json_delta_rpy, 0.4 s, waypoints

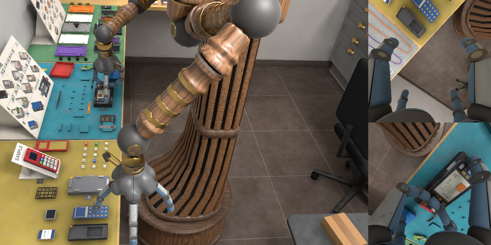R 391 -176 858, -4 1 -100, 100 -4 -4, 3, tips 0 -12 163, 124 1 173, 0 11 163, -121 0 175. L 262 686 1020, 0 0 -100, 0 -100 0, 195, tips 0 110 179, 110 0 179, 0 -110 179, -110 0 179. Base. Camera 255 1367 1937, -13 -76 -64, -99 9 9

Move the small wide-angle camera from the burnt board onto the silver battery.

{"right": {"position": {"x": 0.4, "y": -0.3, "z": 21.8}, "rotation": {"roll": -0.7, "pitch": 0.1, "yaw": 2.3}, "grip": 0.00, "thumb": {"thumb_x": 0.0, "thumb_y": 4.9, "thumb_z": -3.7}, "index": {"index_x": -6.0, "index_y": -1.0, "index_z": 3.0}, "middle": {"middle_x": 0.0, "middle_y": -8.7, "middle_z": -6.2}, "ring": {"ring_x": 5.0, "ring_y": 0.0, "ring_z": 2.0}}, "left": {"position": {"x": -0.1, "y": -0.6, "z": 0.5}, "rotation": {"roll": 0.1, "pitch": 0.0, "yaw": 0.0}}, "base": {"forward": 0.0, "left": 0.1, "turn_left": 0.0}}
